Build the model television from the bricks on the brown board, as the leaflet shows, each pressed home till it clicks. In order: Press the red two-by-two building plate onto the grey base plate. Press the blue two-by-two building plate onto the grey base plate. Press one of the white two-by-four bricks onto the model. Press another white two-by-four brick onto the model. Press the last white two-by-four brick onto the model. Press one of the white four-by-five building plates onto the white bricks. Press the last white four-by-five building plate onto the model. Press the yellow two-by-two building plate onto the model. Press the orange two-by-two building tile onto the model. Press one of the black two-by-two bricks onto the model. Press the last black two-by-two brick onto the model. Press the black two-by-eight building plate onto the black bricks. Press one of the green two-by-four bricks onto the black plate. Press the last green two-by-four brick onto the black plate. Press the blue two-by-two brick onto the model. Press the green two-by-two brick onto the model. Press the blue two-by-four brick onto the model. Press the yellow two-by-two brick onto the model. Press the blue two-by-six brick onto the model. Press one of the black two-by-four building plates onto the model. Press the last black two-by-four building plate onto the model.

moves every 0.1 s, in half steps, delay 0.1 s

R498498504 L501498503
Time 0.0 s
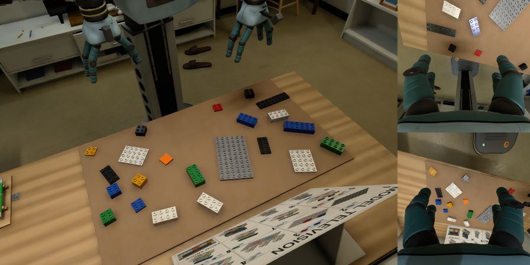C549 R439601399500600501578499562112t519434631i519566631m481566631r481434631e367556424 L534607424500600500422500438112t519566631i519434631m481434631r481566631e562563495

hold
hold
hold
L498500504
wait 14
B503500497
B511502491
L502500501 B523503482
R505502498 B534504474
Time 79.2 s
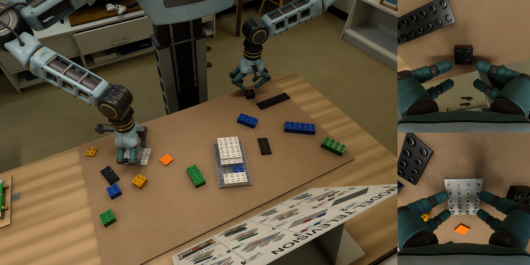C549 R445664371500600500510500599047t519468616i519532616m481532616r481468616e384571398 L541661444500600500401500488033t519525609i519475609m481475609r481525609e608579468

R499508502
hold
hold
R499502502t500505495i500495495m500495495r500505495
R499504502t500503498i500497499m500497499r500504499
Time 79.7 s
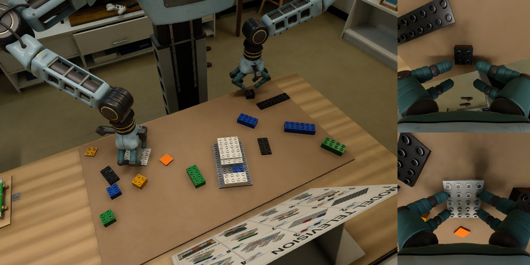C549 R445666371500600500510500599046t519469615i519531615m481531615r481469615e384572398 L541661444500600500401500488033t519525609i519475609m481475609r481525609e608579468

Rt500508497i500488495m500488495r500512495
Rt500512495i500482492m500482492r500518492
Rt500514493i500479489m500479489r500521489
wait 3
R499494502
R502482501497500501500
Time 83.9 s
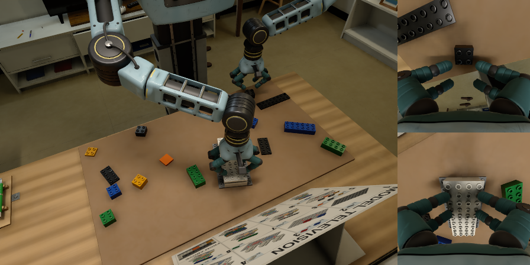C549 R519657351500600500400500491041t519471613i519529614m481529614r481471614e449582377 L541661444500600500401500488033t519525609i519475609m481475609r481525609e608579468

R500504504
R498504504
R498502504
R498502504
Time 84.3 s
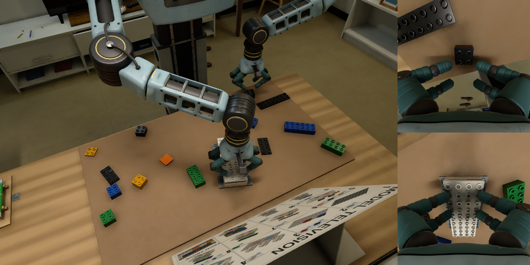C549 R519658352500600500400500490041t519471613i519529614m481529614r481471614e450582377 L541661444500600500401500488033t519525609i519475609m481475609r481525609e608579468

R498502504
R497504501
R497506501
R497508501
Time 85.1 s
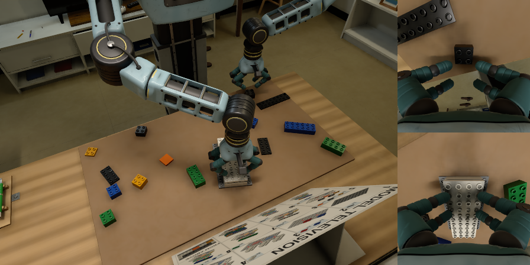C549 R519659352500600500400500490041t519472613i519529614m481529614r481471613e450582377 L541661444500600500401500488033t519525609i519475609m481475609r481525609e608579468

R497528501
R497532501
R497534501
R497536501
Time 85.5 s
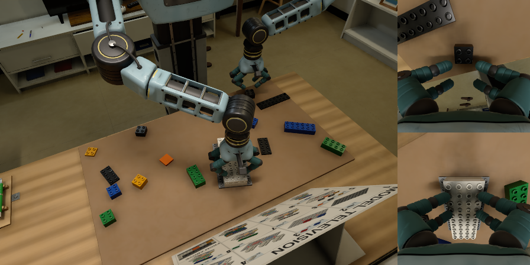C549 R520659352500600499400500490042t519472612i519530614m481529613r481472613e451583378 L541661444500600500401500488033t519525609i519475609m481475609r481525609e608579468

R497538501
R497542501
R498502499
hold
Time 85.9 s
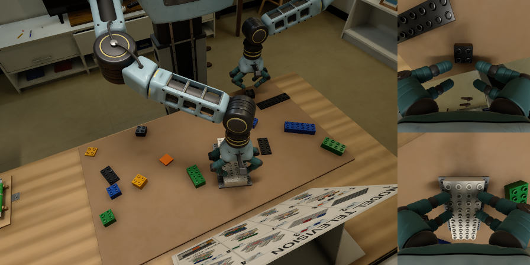C549 R519660352499600499400499490042t519472613i519529613m481529613r481471613e452583378 L541661445500600500401500488033t519525609i519475609m481475609r481525609e608579468

hold
hold
hold
L499500502
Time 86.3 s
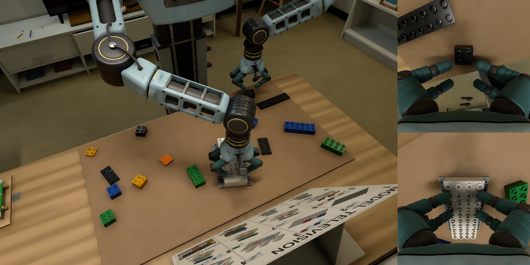C549 R520659352499600500400499490042t519472613i519529613m481529613r481471613e451583377 L541661444500600500401500488033t519525609i519475609m481475609r481525609e608579468

R497502501t500507497i500488495m500488495r500512495
R497500503501498498500t500501500i500499500m500499500r500501500
Rt500497503i500504503m500504503r500497503
Rt500494505i500507505m500507505r500494505
R497496503
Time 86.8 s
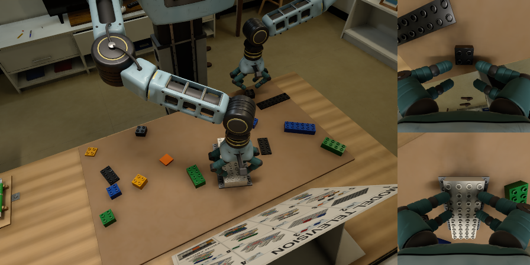C549 R520659352499600500401499490044t519470614i519530614m481530614r481471614e450582377 L541661444500600500401500488033t519525609i519475609m481475609r481525609e608579468

R497488501
R488480503500502500500t500498501r500497502
R468470508i500500499m500500499r500499501
R437470514500504500500i500499500m500499500r500499500
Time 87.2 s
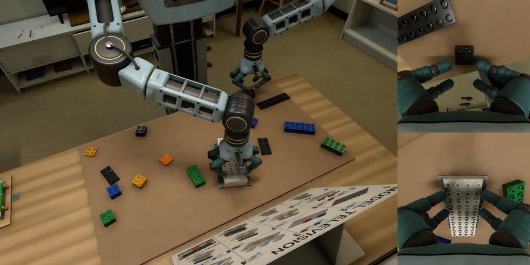C549 R519657352500600500400500490055t519465618i519536618m481536618r481465618e449582377 L541661444500600500401500488033t519525609i519475609m481475609r481525609e608579468

R402474519500506500500
R374484524500506500500
R355492528502508501500
R342498532502508501500
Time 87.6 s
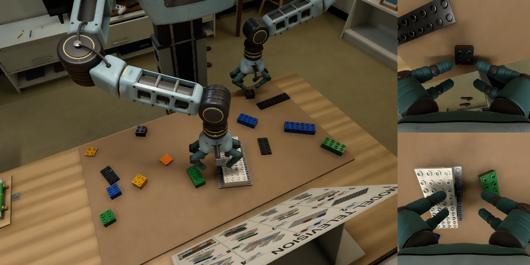C549 R500654356500600499400500493054t519465618i519535618m481535618r481465618e428579375 L541661444500600500401500488033t519525609i519475609m481475609r481525609e608579468

R337500534502508501500
R336502536502508501500
R336502536502510501500
R336502536502510501500
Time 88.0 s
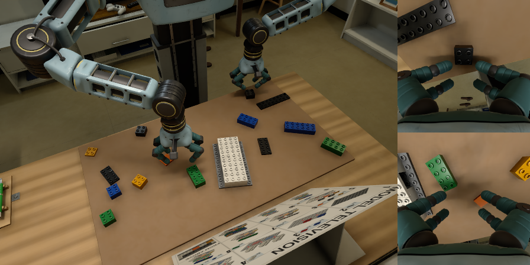C549 R475654362501600499400501498054t519465618i519535618m481535618r481465618e404575382 L541661444500600500401500488033t519525609i519475609m481475609r481525609e608579468

R337502534501510503500
R337502534501508503500
R337502534501508503500
R337500534501508503500
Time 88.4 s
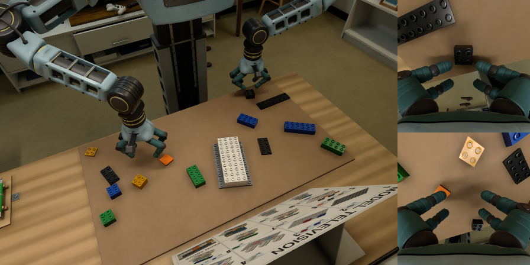C549 R448654367501600500400501503054t519465618i519535618m481535618r481465618e384568397 L541661444500600500401500488033t519525609i519475609m481475609r481525609e608579468

R339500535501510503500
R341502534500510500500
R346504533500508500500
R359508528499508502500
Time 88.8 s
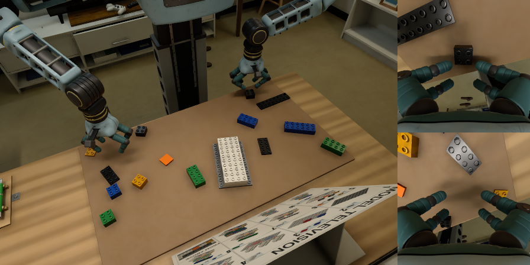C549 R426655372501600500400501508054t519465618i519535618m481535618r481465618e375560410 L541661444500600500401500488033t519525609i519475609m481475609r481525609e608579468

R382518525e477466564
R413526519501504503500
R449530513
R475526507
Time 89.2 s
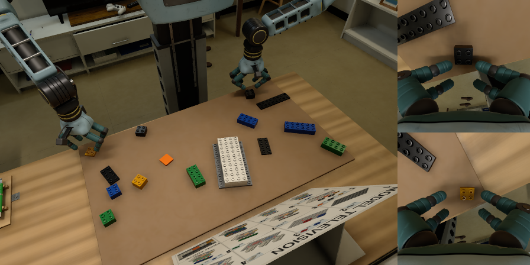C549 R406658376500600500401500511054t519465618i519535618m481535618r481465618e370553422 L541661444500600500401500488033t519525609i519475609m481475609r481525609e608578468

hold
hold
hold
hold
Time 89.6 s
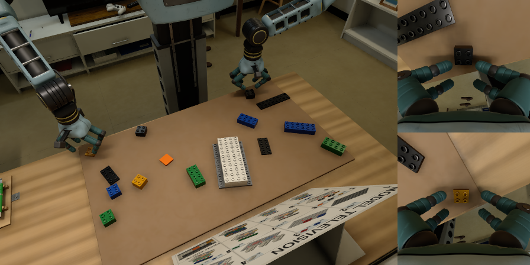C549 R405661377500600500401500511054t519465618i519535618m481535618r481465618e370554421 L541661444500600500401500488033t519525609i519475609m481475609r481525609e608578468

R501500503
Rt500506495i500493495m500494495r500507495
R504506502498502499500t500507495i500495497m500496497r500505497
R506512501t500506498i500491497m500491497r500509497
R508522501t500504497i500496496m500496496r500505496
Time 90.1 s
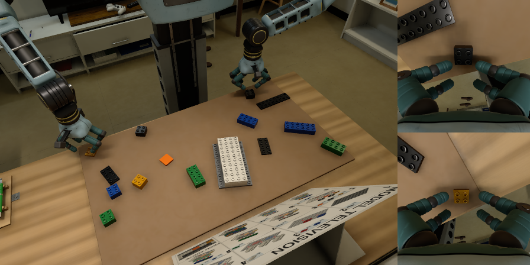C549 R406662377500600500401500512042t519471614i519530615m481530615r481470615e371554421 L541661444500600500401500488033t519525609i519475609m481475609r481525609e608578468

R507528503t500503497i500497496
R506528502m500499496
R501526503t500502497i500499497m500499497r500501497
R501520503i500498498m500498498r500502498
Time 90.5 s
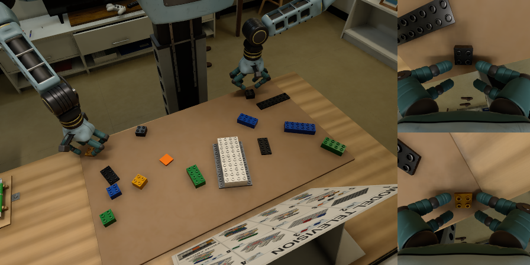C549 R406666377500600500401500512036t519474611i519527612m481527611r481474612e371556418 L541661444500600500401500488033t519525609i519475609m481475609r481525609e608578468

R499514502t500504498i500493497m500493497r500507497
R501508503t500501500i500499499m500499499r500501499
hold
Rt500498500
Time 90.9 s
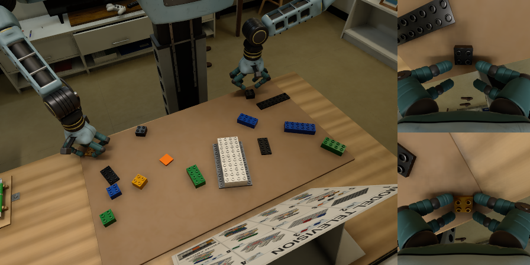C549 R406668377500600500401500512031t519476609i519524609m481524609r481477609e372557417 L541661444500600500401500488033t519525609i519475609m481475609r481525609e608578468

Rt500499500
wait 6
R502500501t500510500i500490500m500489500r500511500
Rt500512500i500488500m500488500r500512500
R502502501t500507500i500493500m500493500r500506500
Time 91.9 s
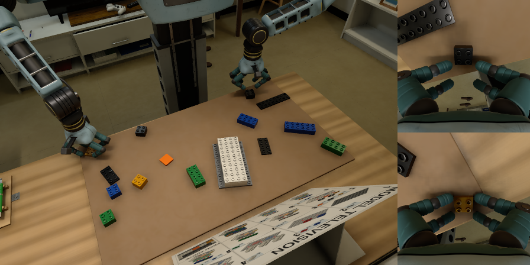C549 R407668377500600500401500512025t519480610i519521610m481521609r481479609e372557417 L541661444500600500401500488033t519525609i519475609m481475609r481525609e608578468

R502500501t500503498i500496498m500496498r500504498
Rt500505494i500492493m500491493r500508493
Rt500508493i500487490m500487490r500512491
hold
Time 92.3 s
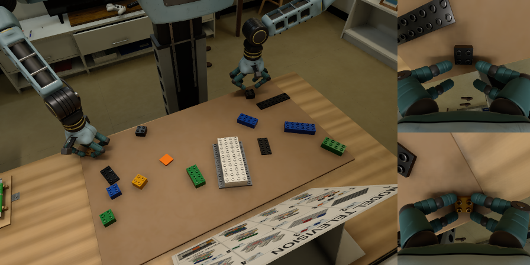C549 R407668377500600500401500512020t519482609i519518609m481518609r481482609e372557416 L541661444500600500401500488033t519525609i519475609m481475609r481525609e608578468

R502498501500500500500
R502490501
R506480501
R528468497500498500500
R555464489
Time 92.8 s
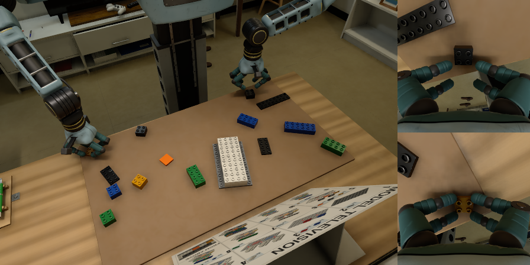C549 R407667376500600500401500512020t519482609i519518609m481518609r481482609e372557417 L541661444500600500401500488033t519525609i519475609m481475609r481525609e608578468

R591468481500496500500
R620474474500494500500
R644480469500492500500
R657484466500492500500
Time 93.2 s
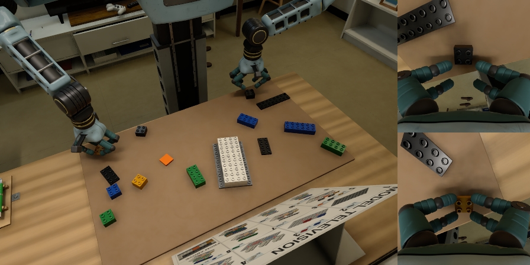C549 R419662373500600500401500510020t519482609i519518609m481518609r481482609e374559412 L541661444500600500401500488033t519525609i519475609m481475609r481525609e608578468

R661486465500492500500
R663486466500492500500
R663486466498492499500
R666486465499492497500
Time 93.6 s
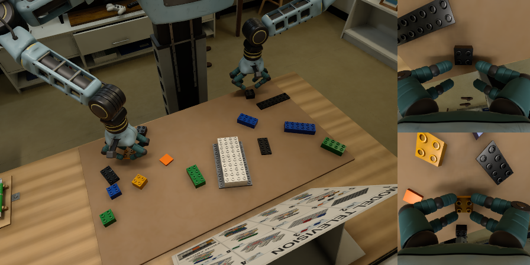C549 R444660367499600501400499505020t519482609i519518609m481518609r481482609e384568397 L541661444500600500401500488033t519525609i519475609m481475609r481525609e608578468

R666486465499490497500e625538419
R666486465499490497500
R664486464498492499500
R664486464498492499500
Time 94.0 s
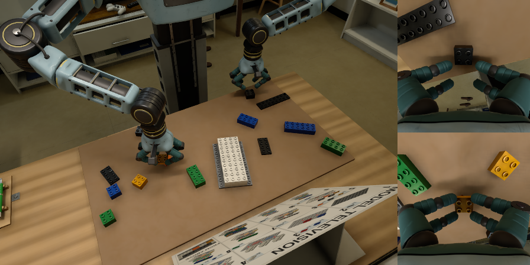C549 R471658360500600501400500500020t519482609i519518609m481518609r481482609e403576383 L541661444500600500401500488033t519525609i519475609m481475609r481525609e608579468

R663486466498492499500
R663486466498492499500
R656488467499492497500
R646490470499492497500
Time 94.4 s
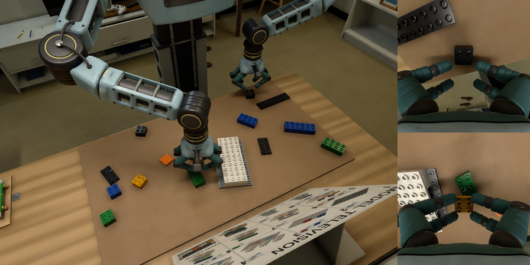C549 R501656352499600501400499495020t519482609i519518609m481518609r481482609e434580375 L541661444500600500401500488033t519525609i519475609m481475609r481525609e608579468

R625496474499492497500
R599502478
R565508487
R534512491496498498500
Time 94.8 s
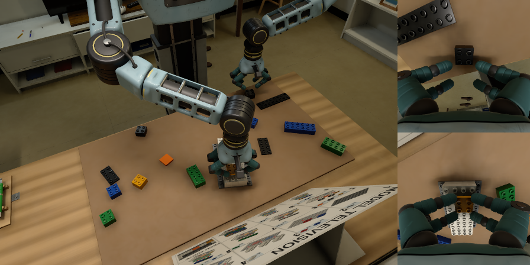C549 R521656348499600501400500492020t519482609i519518609m481518609r481482609e455580378 L541661444500600500401500488033t519525609i519475609m481475609r481525609e608579468

R513512495
hold
hold
hold
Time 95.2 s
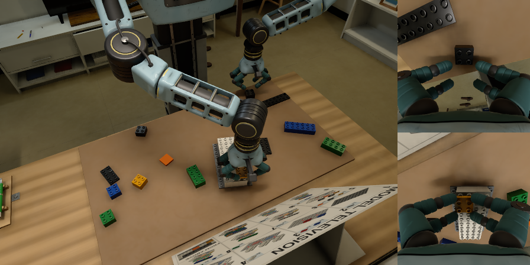C549 R524657347500600500400500491020t519482609i519518609m481518609r481482609e458581379 L541661444500600500401500488033t519525609i519475609m481475609r481525609e608579468

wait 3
R496498500
hold
R496498500
hold
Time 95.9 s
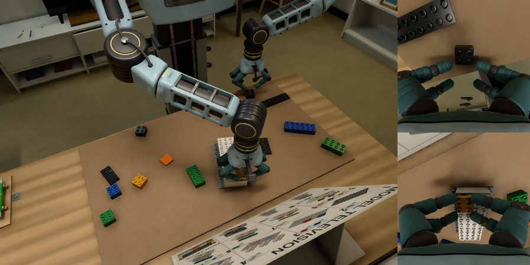C549 R524657346500600500400500491020t519482609i519518609m481518609r481482609e457581379 L541661444500600500401500488033t519525609i519475609m481475609r481525609e608579468

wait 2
R497502503
R497506503
R497510503
R497508501
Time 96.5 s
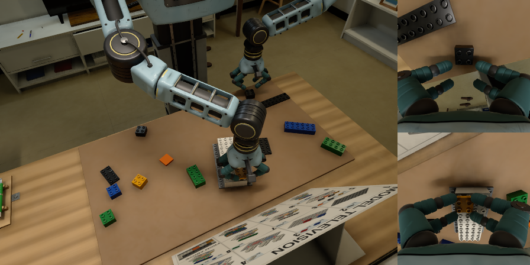C549 R524658346500600500400500491020t519482609i519518609m481518609r481482609e457581379 L541661444500600500401500488033t519525609i519475609m481475609r481525609e608579468

R497506501
R497506501
R497508501
R497510501t500508496m500486490
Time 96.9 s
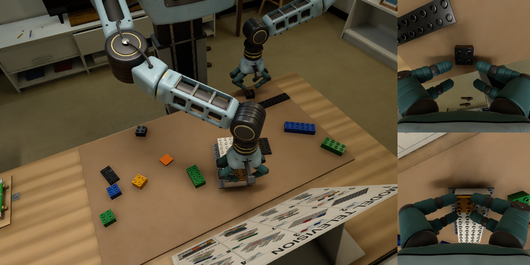C549 R524659346500600500400500491020t519482609i519518609m481518609r481482609e458582379 L541661444500600500401500488033t519525609i519475609m481475609r481525609e608579468

R497514501
R497518501502500501500
R497522501
R497524501
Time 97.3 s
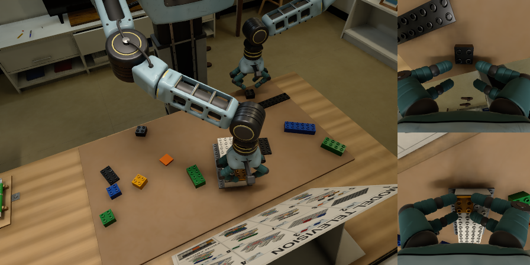C549 R524660346500600500400500491020t519482609i519518609m481518609r481482609e459582380 L541661444500600500401500488033t519525609i519475609m481475609r481525609e608579468

R497522501t500508495m500487492
R497526501
R497530501
R499502497500500500500
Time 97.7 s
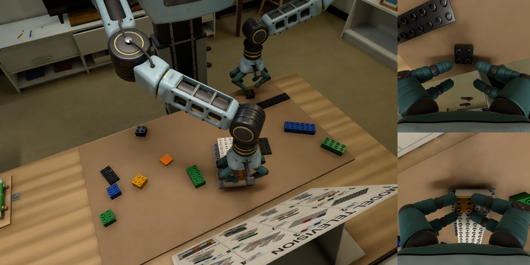C549 R524660346500600500400500491020t519482608i519518608m481518608r481482609e459583380 L541661444500600500401500488033t519525609i519475609m481475609r481525609e608579468

R498502499
hold
hold
hold
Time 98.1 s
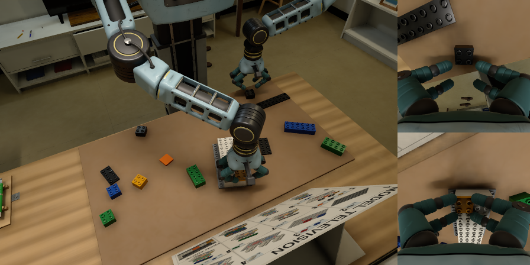C549 R524660346500600500400500491020t519482608i519518608m481518608r481482608e458582380 L541661444500600500401500488033t519525609i519475609m481475609r481525609e608579468

hold
R497500501502500501500i500489493m500488493r500511493
Rt500504498i500495497m500495497r500505497
Rt500499500i500501500m500501500r500499500
R497498501t500497500i500503500m500503500r500497500
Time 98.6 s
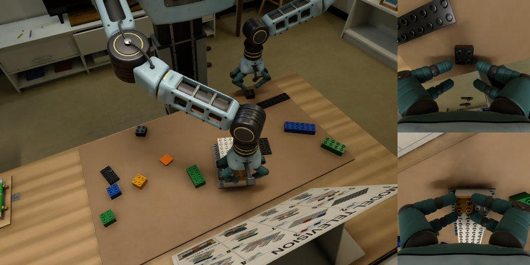C549 R524660346500600501400500491020t519482608i519519608m481518609r481482609e459582380 L541661444500600500401500488033t519525609i519475609m481475609r481525609e608579468

R497490501t500495500i500505500m500505500r500495500
R495480502t500494501i500505501m500506501r500493501
R486464507500506500500i500504501r500495501
R470452513500512500500
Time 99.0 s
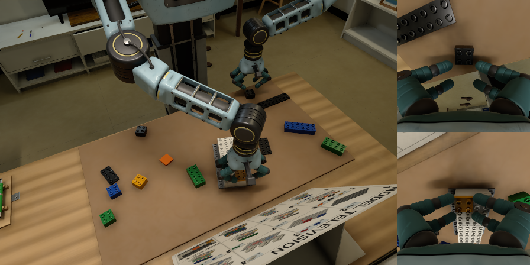C549 R524659346500600501400500491028t519478608i519522608m481522609r481478609e458582379 L541661444500600500401500488033t519525609i519475609m481475609r481525609e608579468

R438458523500526500500
R405472533500540500500
R377490543500552500500 L497500501
R359504548500558500500
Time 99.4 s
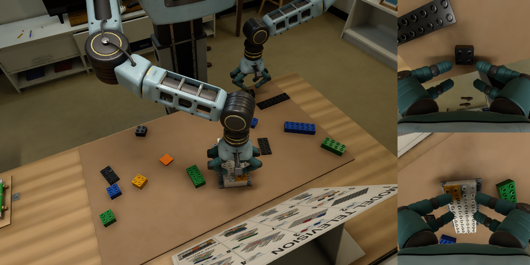C549 R514653350500600500400500507032t519476609i519524609m481525609r481476609e440579375 L541661444500600500401500488033t519525609i519475609m481475609r481525609e608579468

R352512554502562501500
R352518556502564501500
R355518553502562501500
R363520550502560501500
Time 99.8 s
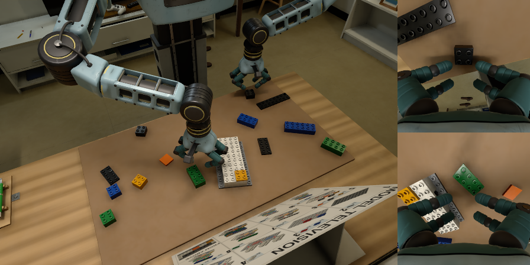C549 R494654357501600499407501536032t519476609i519524609m481525609r481476609e421579376 L541661444500600500401500488033t519525609i519475609m481475609r481525609e608579468

R381520544504552502500
R401522538504542502500
R432522527501530503500
R458522517501518503500
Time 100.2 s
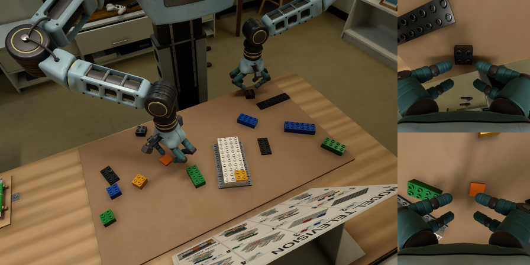C549 R472658365501600500423501564032t519476609i519524609m481525609r481476609e401577385 L541661444500600500401500488033t519525609i519475609m481475609r481525609e608579468

R481516509
hold
hold
hold
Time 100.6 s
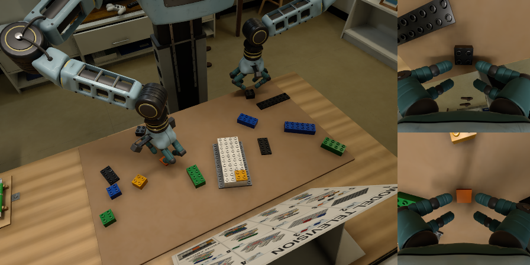C549 R469660367500600500427500568032t519476609i519524609m481525609r481476609e400578386 L541661444500600500401500488033t519525609i519475609m481475609r481525609e608579468

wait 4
R501500503
hold
hold
hold
R502510501
R502522501
